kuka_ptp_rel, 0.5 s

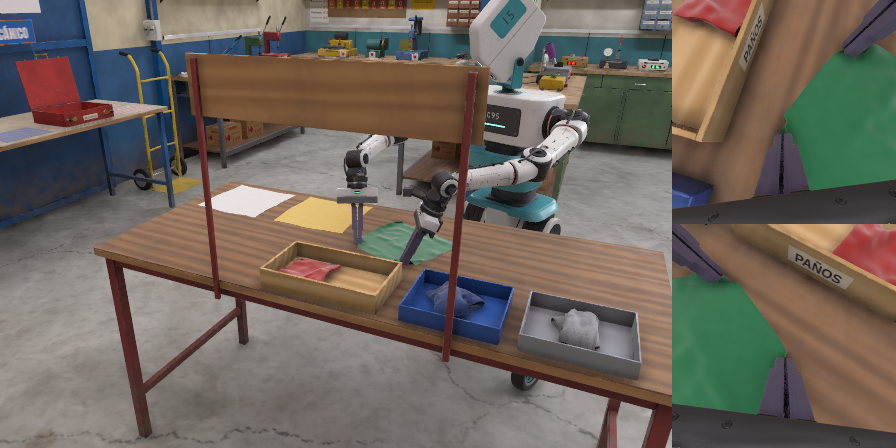R joints 79 8 -79 30 88 -66 -27, 702 -98 817, 25 29 -93, 72 -70 -3, 3. L joints 78 11 -77 36 84 -66 -21, 696 96 817, 25 -29 -92, -70 -71 3, 2. Torso joints 315. Base. Camera 1784 999 1523, -62 -68 -39, -74 67 0

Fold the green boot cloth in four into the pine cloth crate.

R: PTP_REL {A1 0.88, A2 11.55, A3 0.47, A4 22.67, A5 -2.26, A6 -0.15, A7 3.25}
R: GRIP(5.7)
L: PTP_REL {A1 0.62, A2 9.87, A3 0.75, A4 19.80, A5 -1.87, A6 -0.61, A7 1.79}
L: GRIP(0.9)
